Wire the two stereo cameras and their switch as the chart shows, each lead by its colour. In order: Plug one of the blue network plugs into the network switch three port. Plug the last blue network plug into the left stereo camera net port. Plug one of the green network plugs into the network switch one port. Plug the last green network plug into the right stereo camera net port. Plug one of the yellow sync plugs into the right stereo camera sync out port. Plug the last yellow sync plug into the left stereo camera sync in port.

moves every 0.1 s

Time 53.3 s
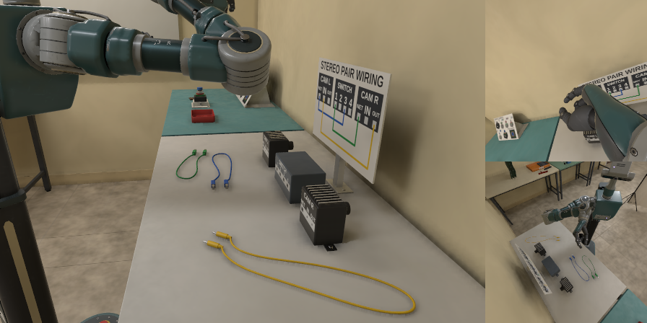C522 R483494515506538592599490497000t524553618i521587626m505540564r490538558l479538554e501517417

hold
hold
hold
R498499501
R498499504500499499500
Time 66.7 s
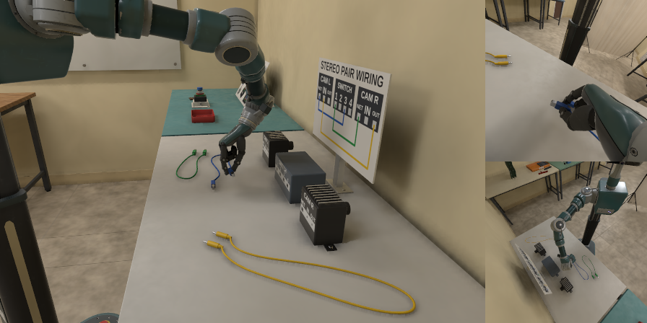C522 R494604488509595470404500472000t525554618i523575628m505540564r490538558l479538554e495508453

R499499494505487488500e506489489
R499499494505487488500e505492487
R499498494506487489500e505491487
R498498494507486489500e505490487
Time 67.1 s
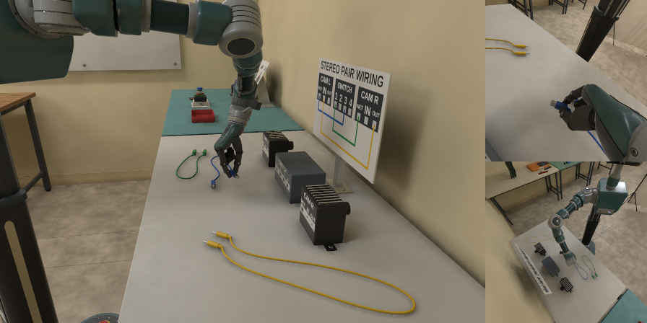C522 R495604486530594482413519455000t525554618i523575628m505540564r490538558l479538554e498503448

R499499493507486490500e504493486
R499499493507486490500e504498483
R499499493508487491500e504498482
R499500493509487491500e504501478
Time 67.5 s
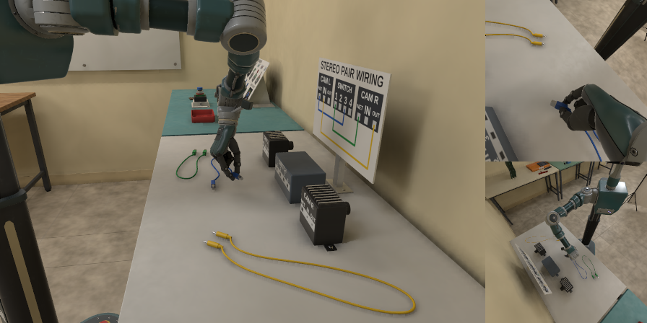C522 R496604484545589500427536442000t525554618i523575628m505540564r490538558l479538554e500501441

R500499494510486491500e503503476
R500500493510486491500e503501475
R500500493510486492500e502499477
R500500493510486493500e501503473
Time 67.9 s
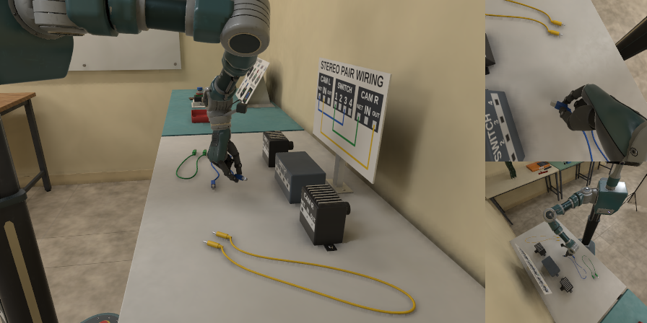C522 R497603482553582523446553435000t525554618i523575628m505540564r490538558l479538554e501501431

R501500493510487494500e500505469
R501500493511487494500e499504469
R502500493512486494500e497504468
R501500493512486494500e496504465
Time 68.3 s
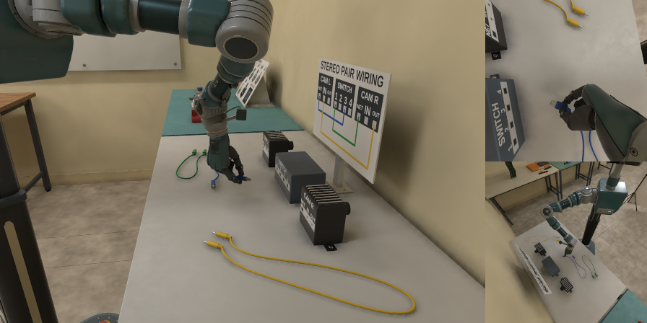C522 R498603480553570548466570437000t525554618i523575628m505540564r490538558l479538554e501502418

R502500493512486495500e494505462
R502500493512486496500e492505463
R503500493512486497500
R503501493512486497500
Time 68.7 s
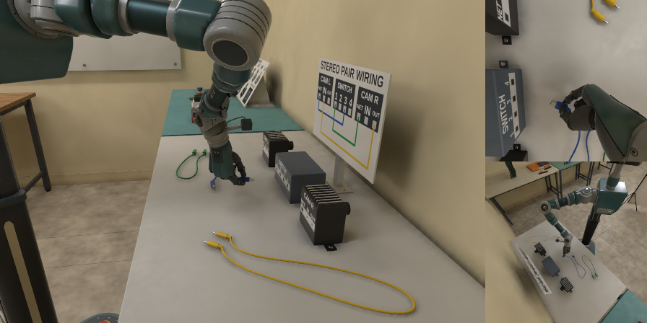C522 R499603478544557570482582445000t525554618i523575628m505540564r490538558l479538554e498504403

R503501493513486498500e489500467
R503501493513486499500e488500468
R504500492513486499500e488498471
R505500492512487500500e489498476
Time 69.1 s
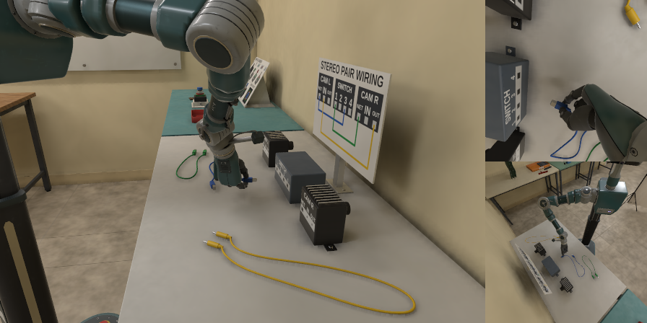C522 R500603477531543585492590457000t525554618i523575628m505540564r490538558l479538554e493504391

R507500491511488501500e490497479
R509500491510489500500e492498484
R513500492506493500500e495498490
R515500494e498500497
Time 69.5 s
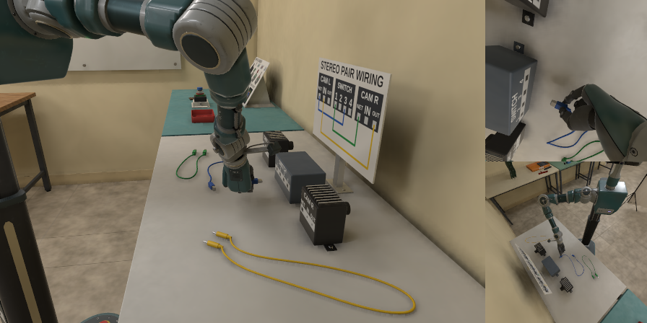C522 R505603473518531593496595469000t525554618i523575628m505540564r490538558l479538554e490503384

R511500497
hold
R500500500
hold
hold
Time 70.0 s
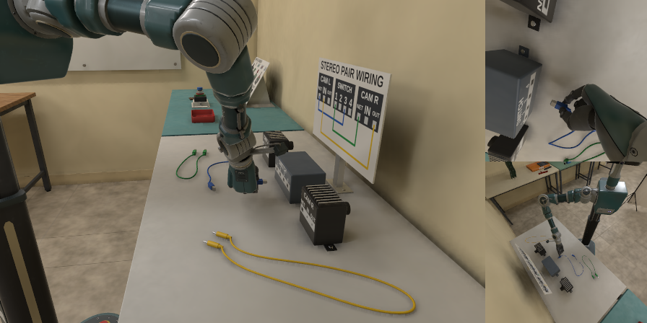C522 R508603473518531593496595469000t525554618i523575628m505540564r490538558l479538554e490503384

hold
R506500501501499499500
R514500503501498498500e501503503
R519499504501498497500e503502506
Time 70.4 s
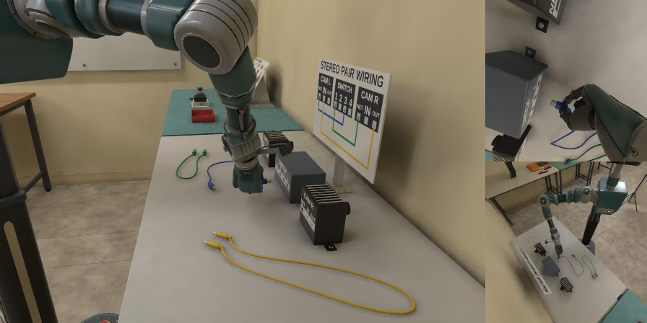C522 R512603473516530594498595470000t525554618i523575628m505540564r490538558l479538554e490503385

R518500504500498497500
R515498504
R510499502500499499500
R507499501
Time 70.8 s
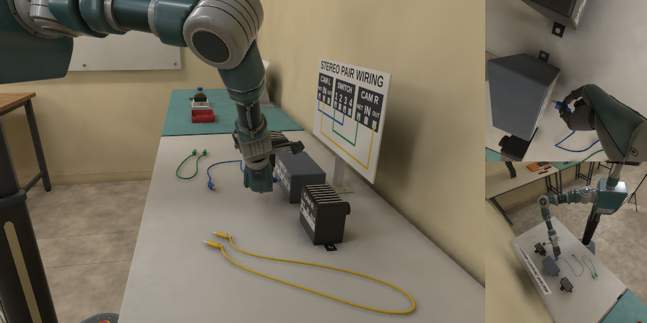C522 R518603475515530594501595470000t525554618i523575628m505540564r490538558l479538554e493502389

R506500501500500499500
R504500501
R502500500
R502499501
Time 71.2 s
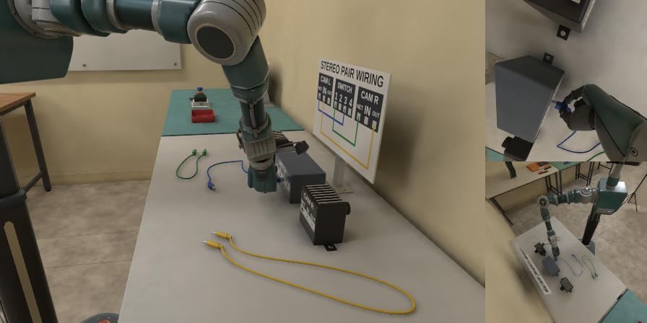C522 R521603475515530594501595470000t524554618i523575628m505540564r490538558l479538554e494500391

hold
hold
R500499500
hold
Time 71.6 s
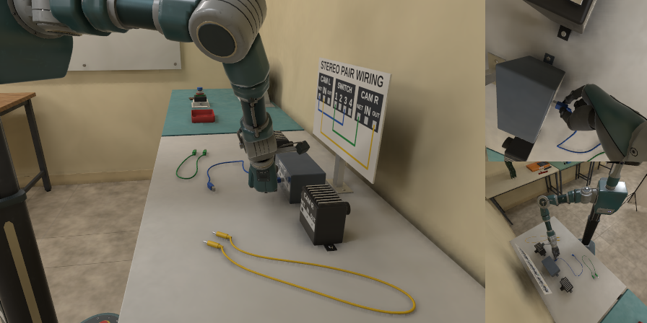C522 R521603475515530594501595470000t524555618i522575628m505540564r490538558l479538554e494500392

hold
hold
R499499502498500499500
R500499503496500499500
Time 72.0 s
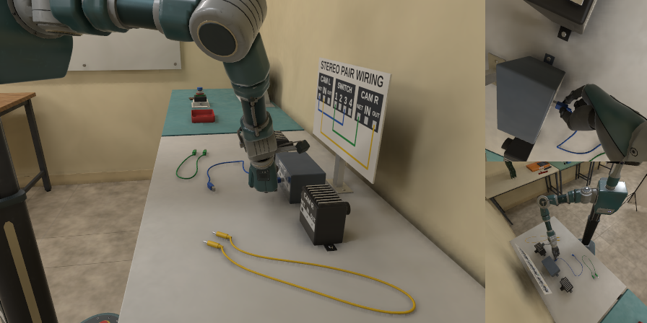C522 R521603475515531594501595468000t524555618i522576628m505540564r490538558l479538554e494499392

R501499503499500499500
R503499502503500500500
R504500500506500500500
R504499501506500500500
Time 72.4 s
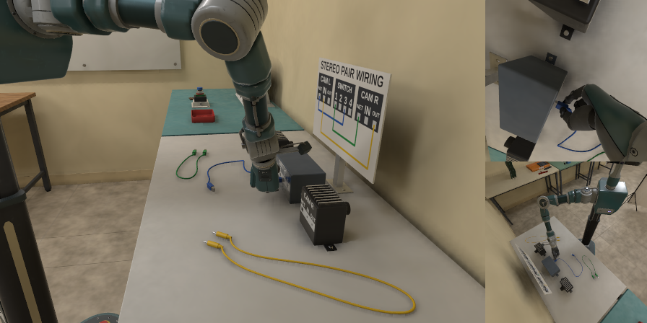C522 R522603475515528595501596472000t523555618i522576628m505540564r490538558l479538554e495499394

R502499501502500500500
R502498502498500499500
R501498503494500498500
R501498503493500498500
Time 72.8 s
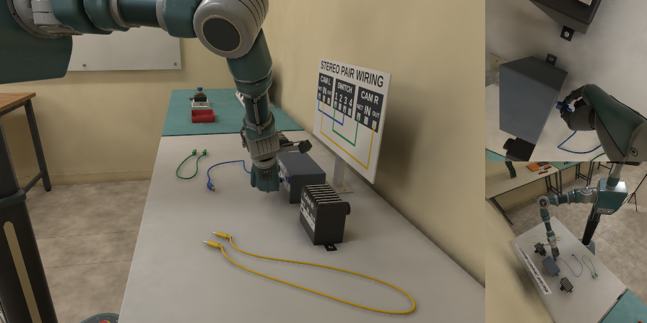C522 R522603476515532594501595468000t523555618i522576628m505540564r490538558l479538554e496498395

R502498503
R502499502502500499500
R502500500507500500500
R502499499508500500500
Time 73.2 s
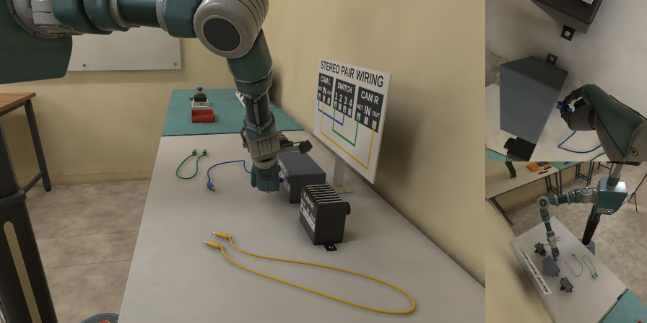C522 R523603476515530594501595470000t522555618i522576628m505540564r490538558l479538554e496498395

R502499500503500500500
R502498502497500499500
hold
hold
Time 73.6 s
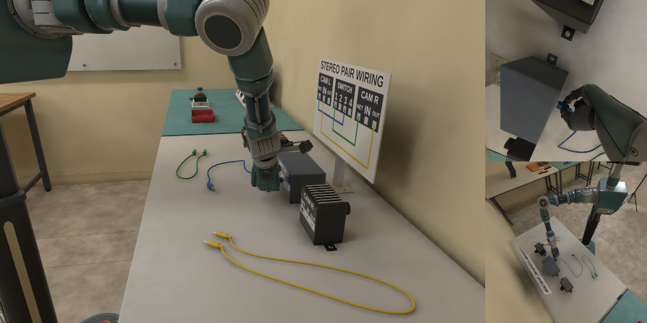C522 R523603476515530594501595469000t522556618i522576628m505540564r490538558l479538554e496497396

hold
hold
hold
Rt500484507i500513500
Rt501475509i500518499
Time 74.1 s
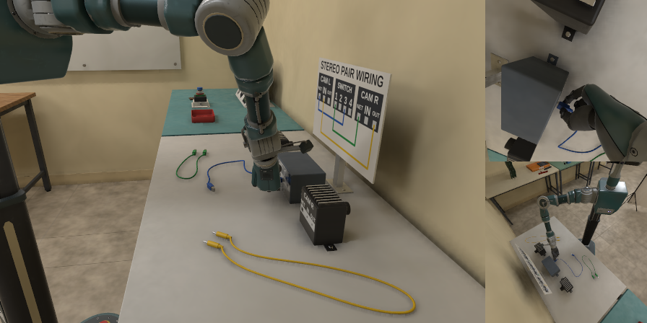C522 R524603476515530594501595470000t522549621i522582628m505540564r490538558l479538554e496497396

R500499501500500499500t501468509i500518499
Rt499494502i500507499
Rt498511497i500500499
Rt498517495i499500499
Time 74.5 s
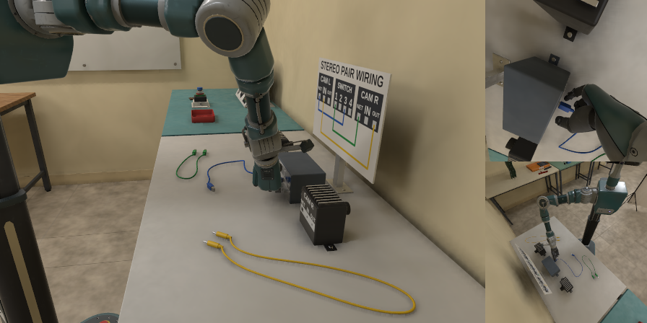C522 R524603476515530594501595469012t521539625i522593627m505540564r490538558l479538554e496498395

R498500501i499499499
Ri499497499
Rt500502499i500496499
Ri500496500
Ri500498500
hold
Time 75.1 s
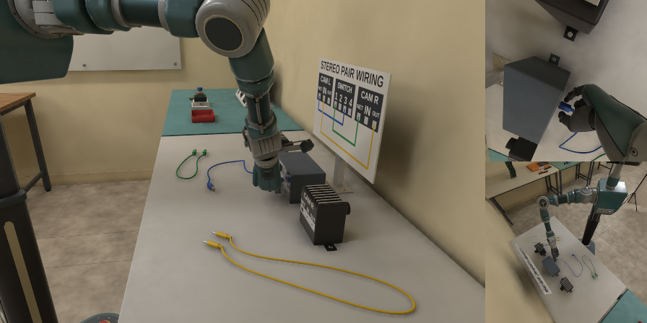C522 R524603476515530594501595469003t521546622i521589626m505540564r490538558l479538554e496498396

hold
hold
R496500501497501499500
R495500501493503499500
R493500501488504498500e497509495
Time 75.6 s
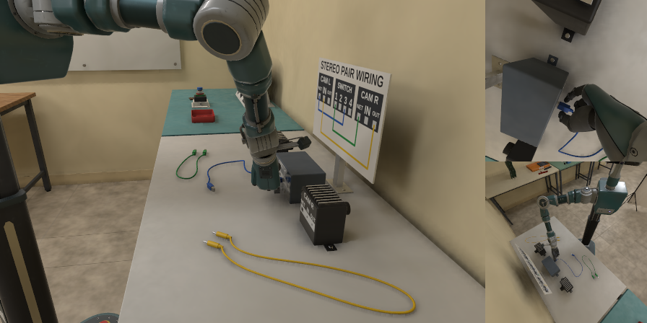C522 R523603476518536591501593463002t521547622i521588626m505540564r490538558l479538554e495499394

R493499503485505498500e498508497
R493500502483506497500e501507504
R494499503482506497500
R494499504482506497500
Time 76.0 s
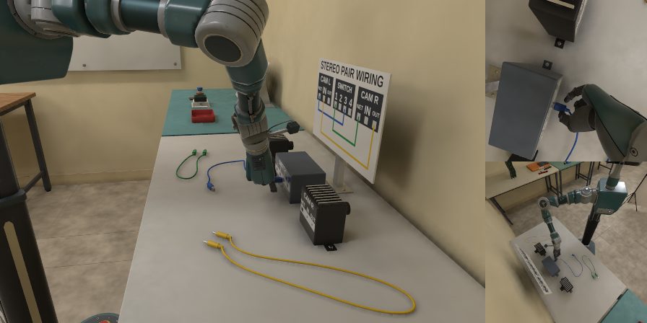C522 R521604476526554580501583444002t521547622i521588626m505540564r490538558l479538554e496502396

R494498505482506497500
R494500504482506497500
R495500504483506498500
R495501504483506498500
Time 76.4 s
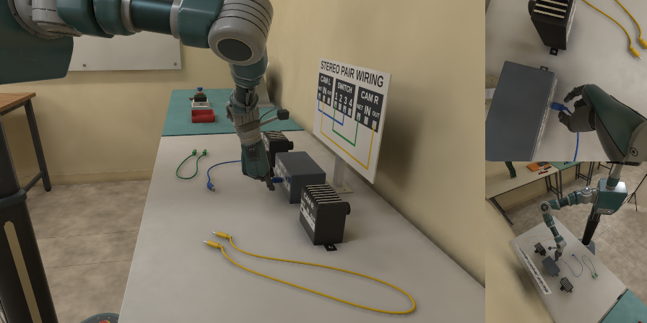C522 R520605477534571561499565424002t521546622i521588626m505540564r490538558l479538554e499502407

R495501504484506497500
R496501503487505497500
R497500502491503498500
R497500500495502500500
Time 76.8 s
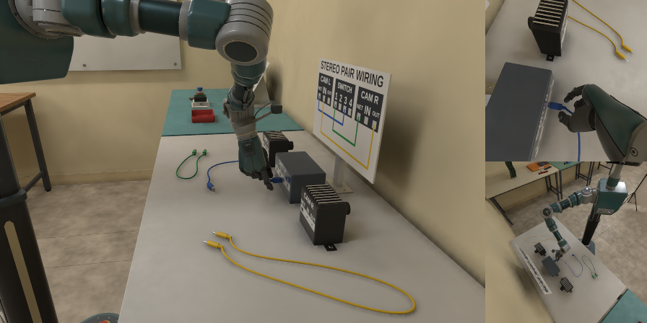C522 R519606478540581544495549413002t521546622i521588626m505540564r490538558l479538554e500504418

R498500500
R499500501500500500500
hold
R498499500
hold
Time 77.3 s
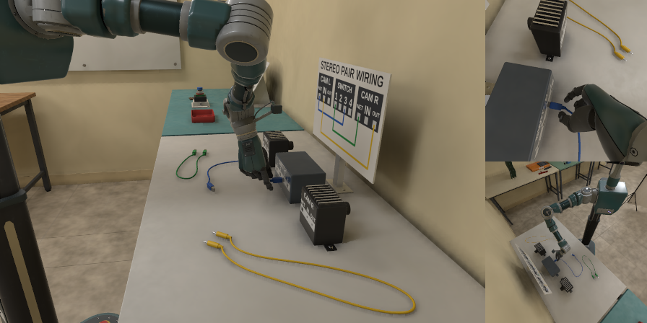C522 R519606478540581543495549413002t521546622i521588626m505540564r490538558l479538554e501504419

hold
hold
Rt501509496i500485500
Ri500484500
Rt501508496i500487500
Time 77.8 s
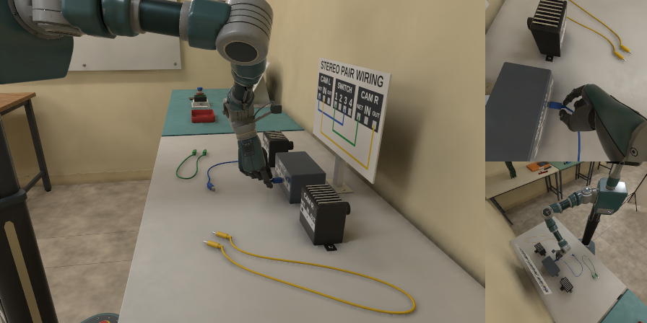C522 R519606478540581543495549413000t522552619i521576626m505540564r490538558l479538554e501504419

Rt501508495
Rt502509494i500494499
Rt502508494i500492498
Rt502506496i500490498
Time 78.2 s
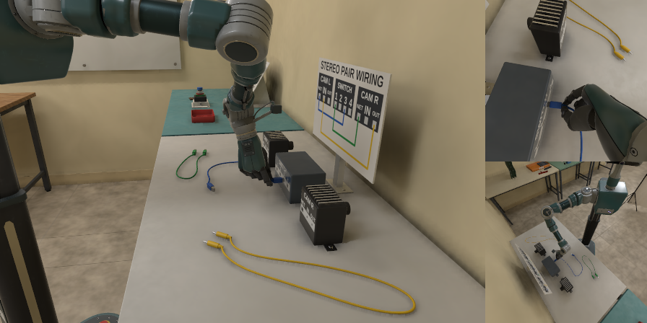C522 R519606478540581543495549413000t522557616i521573626m505540564r490538558l479538554e501504419

Rt502505498i500489498
Rt501503499i500489498
Rt501502500i499488498
hold
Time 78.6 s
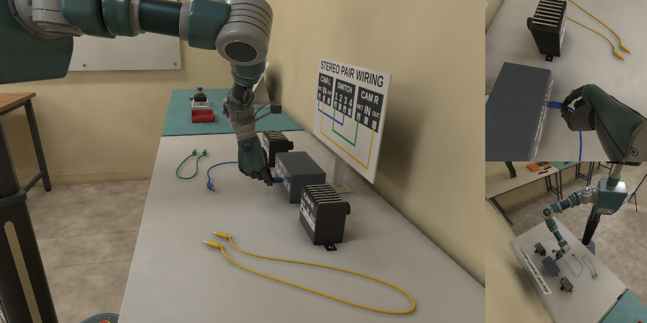C522 R519606478540581543495549413000t522557617i521572626m505540564r490538558l479538554e501504419

hold
hold
hold
R503500502
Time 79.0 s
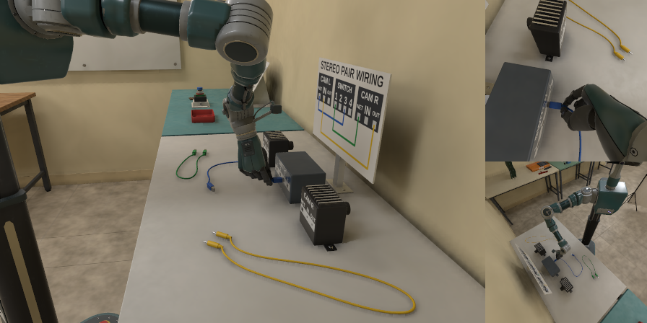C522 R519606478540581543495549413000t522556617i521571626m505540564r490538558l479538554e501504419

R506499503
R509499503t501500500i501501500
R512499502t502499500i502501499
R511499502t505498500i503500499
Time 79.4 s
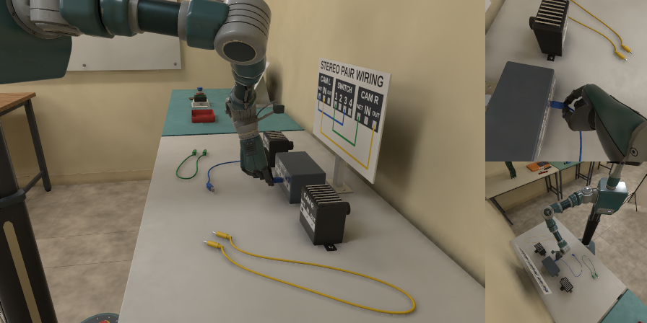C522 R520606479539582543494549413000t519557616i520574626m505540564r490538558l479538554e501504420

R509499501t509496501i503496498
Rt511494503i503493499
Rt510494503i502491499
hold
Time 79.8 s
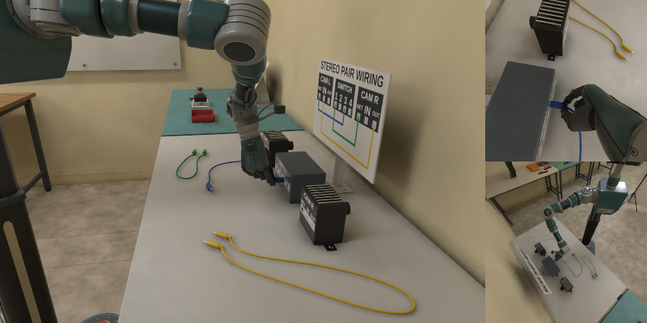C522 R520606479539582543494549413000t522555617i523572625m505540564r490538558l479538554e500504420

hold
R505498501
R502498500
R501498500
R501498500
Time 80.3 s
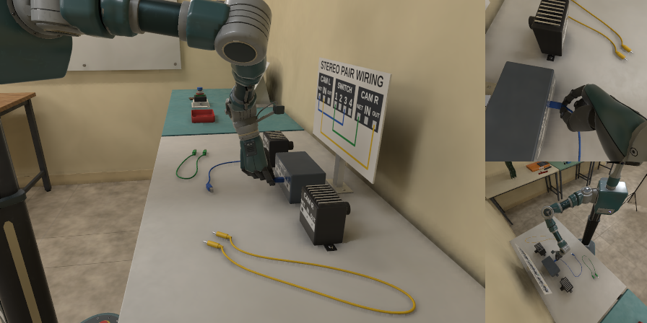C522 R520606479539581543494549413000t523554618i524571625m505540564r490538558l479538554e501504420

hold
hold
hold
Rt500500501i501514500
Rt500499502i500516501
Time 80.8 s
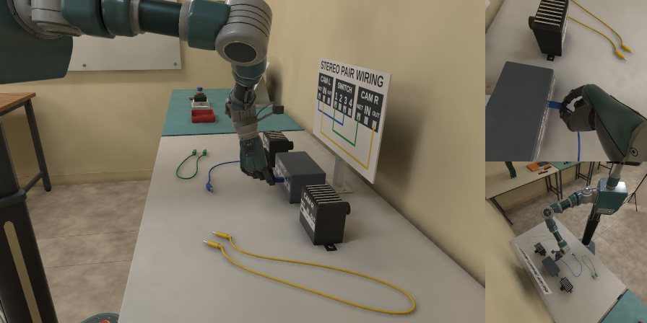C522 R520606479539581543494549413000t524554618i524572625m505540564r490538558l479538554e501504420

Rt501499502i500518500
R501499500t504497503i501513499
Rt505495502i501503499
Rt504494502i501497500
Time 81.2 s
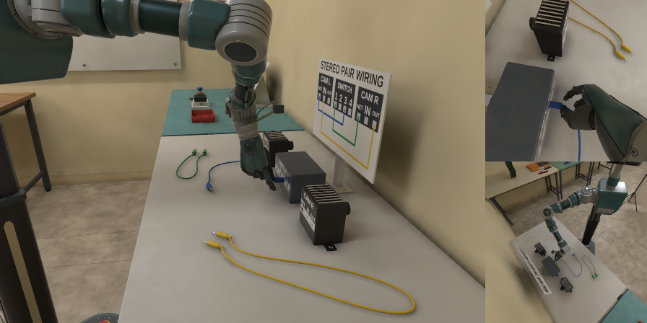C522 R520606479539581543495549413000t522555619i525591625m505540564r490538558l479538554e501504420

Rt503492501
Rt503492500i500497500
Rt505493500
Rt508496500i500499500
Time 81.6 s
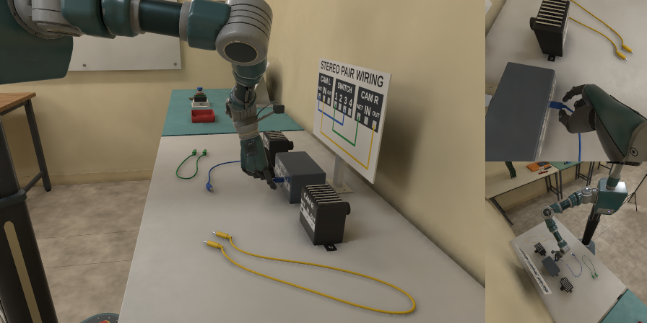C522 R521606479540581543495549413001t524548619i525586625m505540564r490538558l479538554e501504420

Rt504504500
Rt499506500i499500500
Rt495507499
Rt492510497
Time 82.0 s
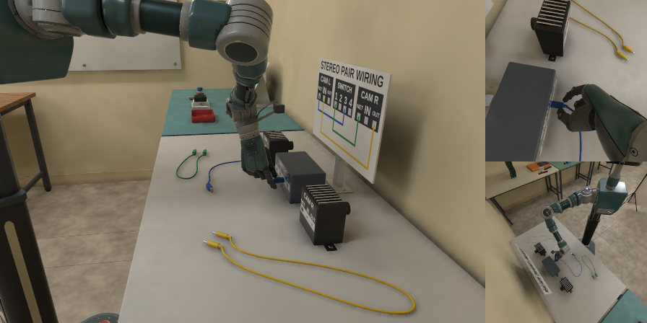C522 R521606479540581543495549413000t526550620i524586625m505540564r490538558l479538554e501504420

Rt491512495
R496495498t493513494
R491485496t499510495
R484476495499502500500t505501499
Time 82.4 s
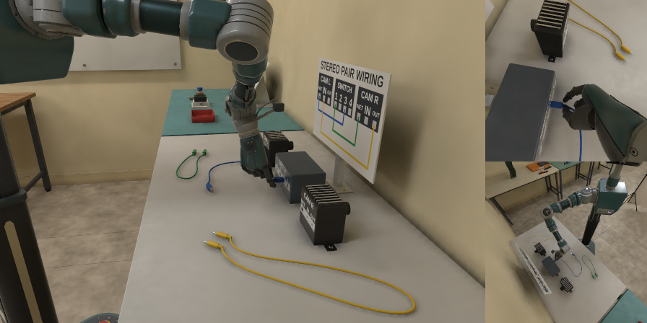C522 R520605479540581543495549413000t518558617i524586625m505541564r490538558l479538554e501503418

R476472495497504499500t506497501i499500500e501487496
R473477498495508499500t505494502i498500500
R472487503492513500500t502495502i498500500
R473495506490516501500i498500500
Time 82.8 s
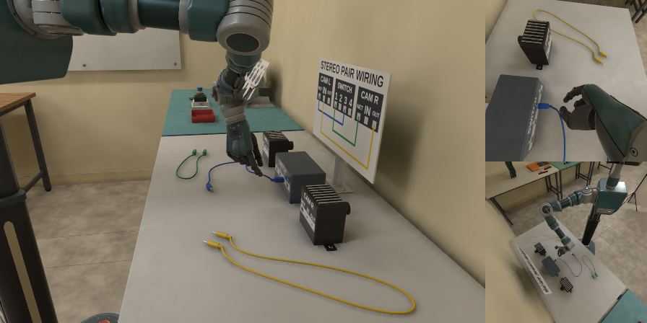C522 R510594477544583533485543411000t524555618i522586625m505540564r490538559l479538554e501500420

R475499507489517502500t500498501
R477500505489517502500
R478500505490517502500
R479500506490516503500
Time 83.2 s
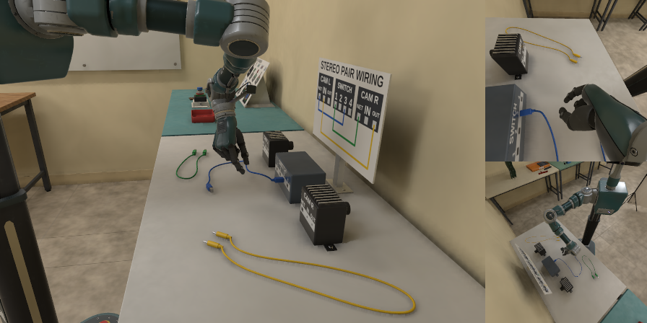C522 R502594478547587511465530411000t524554619i521586625m505540564r490538558l479538554e501503434

R480501506490516504500
R481501507490516505500
R482501507491517505500
R483501508491517505500
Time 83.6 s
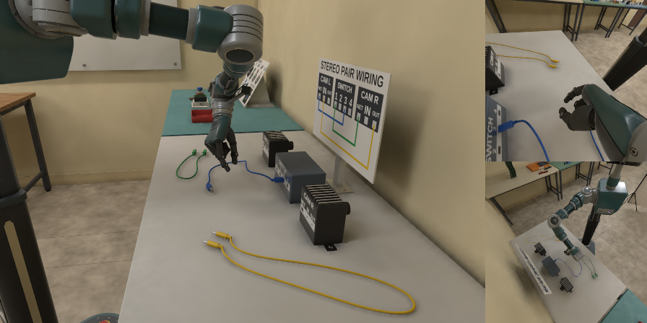C522 R494595480542590487444514419000t524553619i521586625m505540564r490538558l479538554e498507444

R483502507491516506500
R483502508492516506500
R483501508493516507500
R484501509493516507500
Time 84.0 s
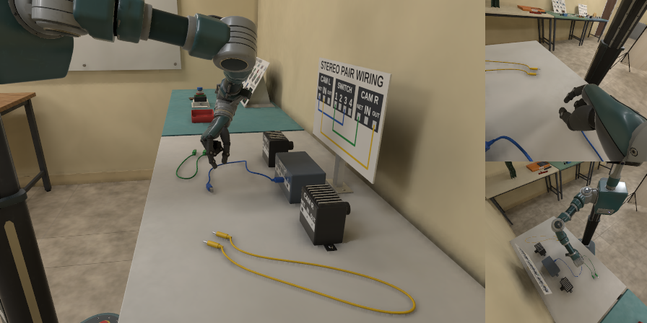C522 R485596483526590465423497436000t524553619i521586625m505540564r490538558l479538554e495512451

R483502509493516508500
R482503510493516508500
R482503512494516509500
R485504515495516509500
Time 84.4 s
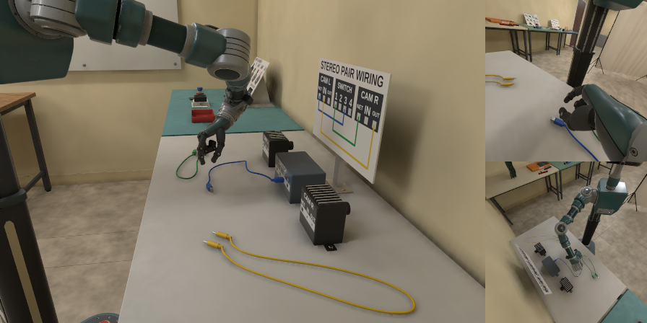C522 R478597487505587452412482457000t524553619i521586625m505540564r490538558l479538554e491518457

R489505520496516508500
R494509517497513506500
R500514507498506504500
R502515499
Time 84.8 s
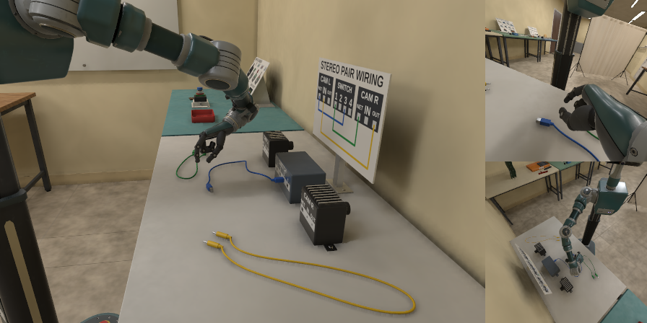C522 R475600493489585448408472474000t524553619i521586625m505540564r490538558l479538554e486525463

R501508497500500500500
R499502499
hold
R499500500
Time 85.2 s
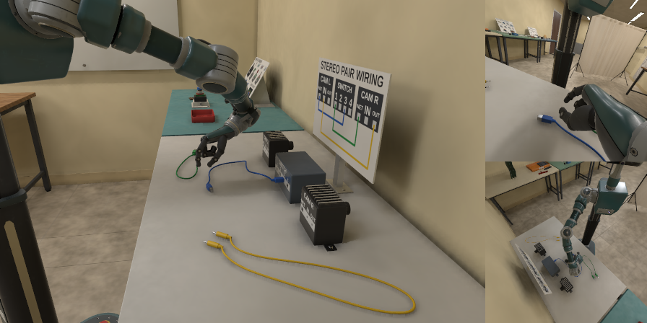C522 R476603493488584448408471474000t524553619i521586625m505540564r490538558l479538554e484527464

hold
hold
hold
R501508495
R503516490500500499500
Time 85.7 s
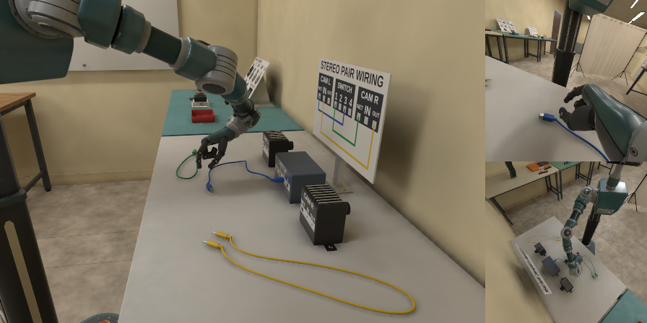C522 R476605492488584448408471474000t524553619i521586625m505540564r490538558l479538554e484527464

R504521487
R504520488
R503517491
R502514494500500499500
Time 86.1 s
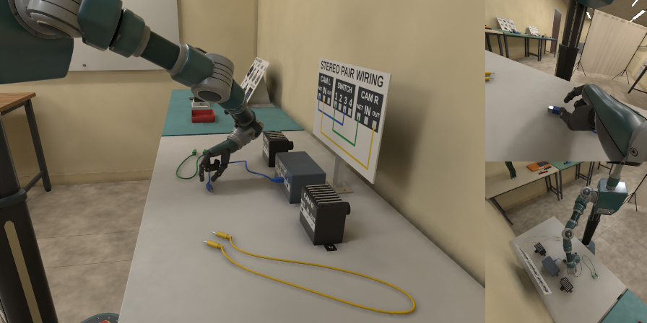C522 R478613487488584448408471474000t524553619i521586625m505540564r490538558l479538554e482532464

R501511496
R500510496
R499506498
R499503499
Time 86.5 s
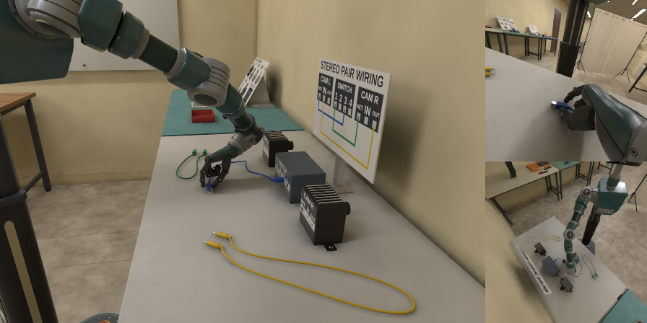C522 R479617486489584448408472474000t524553619i521586625m505540564r490538558l479538554e479535465

hold
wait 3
Ri500493501
Ri501489502
Ri501489501
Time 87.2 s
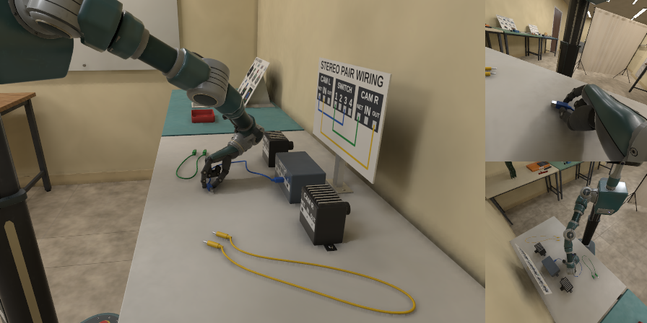C522 R479618486489584448408472474000t524553619i521581626m505540564r490538558l479538554e479535465

Ri500488500
Ri499486499
Rt500502499i499486499
Rt500504498i499485498
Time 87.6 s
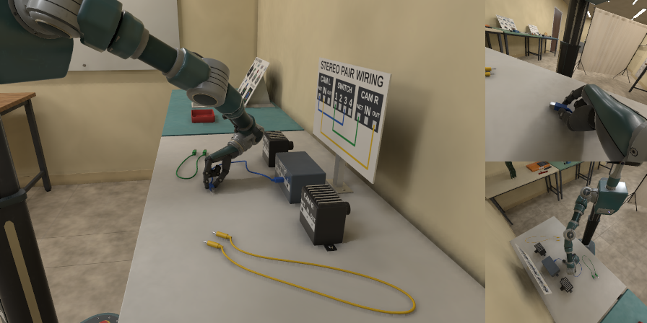C522 R479617486489584448408472474000t525551620i522573627m505540564r490538558l479538554e479535465

Rt499506496i499485497
Rt499508495
Rt501511493
hold
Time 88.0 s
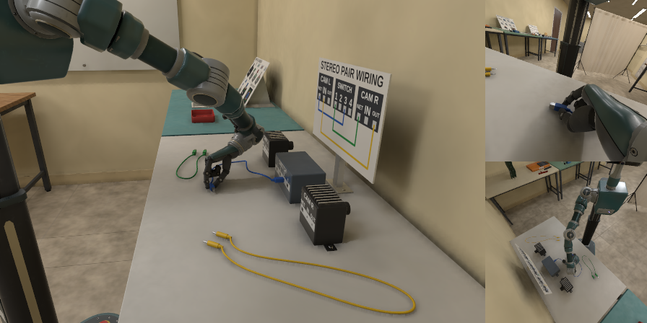C522 R479617486489584448408472474000t525552619i522572627m505540564r490538558l479538554e479535465

hold
R498490500
R499481501
R500475505502496496500
